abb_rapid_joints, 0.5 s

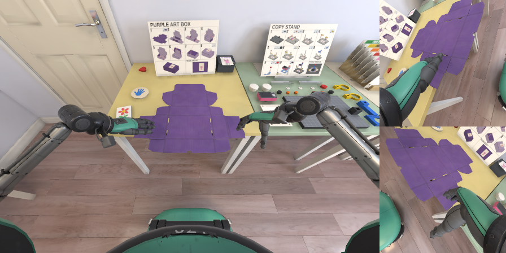R joints 14 53 -9 118 66 -79 2, 421 -241 843, -26 7 -96, 84 51 -19, 96, tips 15 -12 123, 21 106 124, 4 106 125, -13 107 121, -28 104 102. L joints 6 54 -10 126 56 -72 -5, 408 225 825, -8 8 -99, -77 63 11, 28, tips 55 -104 75, 26 -140 101, 4 -154 102, -18 -145 98, -39 -121 88. Torso joints 235. Base. Head 0 45. Camera 139 0 1278, 61 0 -80, 0 -100 0
T_ROB_R: MoveAbsJ [13.8,53.1,-9.1,118.2,66.2,-79.1,2.2], vmax, fine, tool0;
T_ROB_R: g_MoveTo 96.0;
T_ROB_R: Set_thumb [14.9,-12.1,122.9];
T_ROB_R: Set_index [20.8,105.6,124.1];
T_ROB_R: Set_middle [4.5,106.2,125.3];
T_ROB_R: Set_ring [-12.8,106.7,121.4];
T_ROB_R: Set_little [-28.0,104.3,102.3];
T_ROB_L: MoveAbsJ [6.4,53.8,-9.8,126.4,56.2,-72.2,-4.9], vmax, fine, tool0;
T_ROB_L: g_MoveTo 28.3;
T_ROB_L: Set_thumb [55.4,-103.7,74.6];
T_ROB_L: Set_index [26.2,-140.5,100.7];
T_ROB_L: Set_middle [4.5,-153.5,101.7];
T_ROB_L: Set_ring [-17.8,-144.8,97.7];
T_ROB_L: Set_little [-39.1,-120.7,88.1];
Set_torso [235.2];
Set_base [0.0,0.0,0.0];
Set_head [0.1,45.0];

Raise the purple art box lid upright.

T_ROB_R: MoveAbsJ [23.1,44.5,-8.9,99.1,75.8,-79.7,4.3], vmax, fine, tool0;
T_ROB_R: Set_thumb [14.7,-12.2,122.8];
T_ROB_R: Set_index [20.7,105.5,124.1];
T_ROB_R: Set_middle [4.4,106.0,125.3];
T_ROB_R: Set_ring [-12.8,106.5,121.4];
T_ROB_R: Set_little [-28.3,104.7,102.1];
T_ROB_L: MoveAbsJ [7.8,49.0,-14.8,121.6,55.0,-61.1,-16.8], vmax, fine, tool0;
T_ROB_L: g_MoveTo 28.4;
T_ROB_L: Set_thumb [55.4,-103.3,75.0];
T_ROB_L: Set_index [26.5,-143.4,96.9];
T_ROB_L: Set_middle [4.0,-153.2,101.5];
T_ROB_L: Set_ring [-17.5,-144.2,98.0];
T_ROB_L: Set_little [-39.5,-122.9,84.9];
